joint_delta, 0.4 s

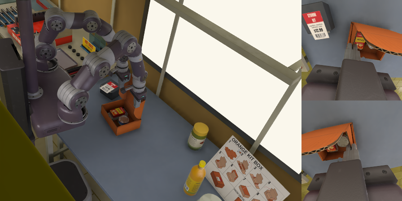R joints -14 46 7 103 -3 19 16, 473 -94 205, 9 0 -100, 1 -100 0, 2. L joints -14 20 59 65 -3 31 18, 471 92 204, 8 0 -100, 2 -100 0, 2. Torso joints 766. Base. Camera -300 -1107 1358, 49 58 -65, 84 -52 17

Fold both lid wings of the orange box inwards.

R490500503495476505620514 L492504496498493504598514 B500500500
